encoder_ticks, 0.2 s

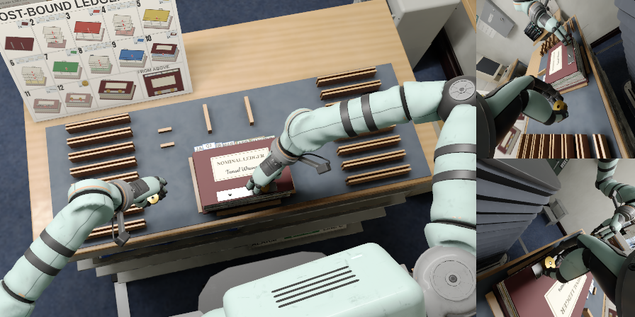R joints 85 47 -103 111 126 -35 -46, 331 -38 97, 0 1 -100, -35 94 1, 14, tips 12 26 104, 21 55 105, 4 50 103. L joints 16 65 -25 129 93 -72 8, 344 211 125, 0 0 -100, -48 87 0, 17, tips 14 -24 104, 20 -52 106, 5 -54 105. Torso joints 379. Base. Camera 57 90 1132, 32 -8 -95, -21 -98 1
3021,2587,871,3307,3485,1647,1523,14,12,26,104,21,55,105,4,50,103,2229,2787,1766,3516,3107,1223,2141,17,14,-24,104,20,-52,106,5,-54,105,379,0,0,2048

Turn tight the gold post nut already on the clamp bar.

3023,2587,867,3313,3481,1649,1528,13,11,25,104,22,55,105,3,50,103,2285,2755,1719,3524,3109,1193,2161,2,14,-35,101,20,-49,105,5,-47,102,379,0,0,2048
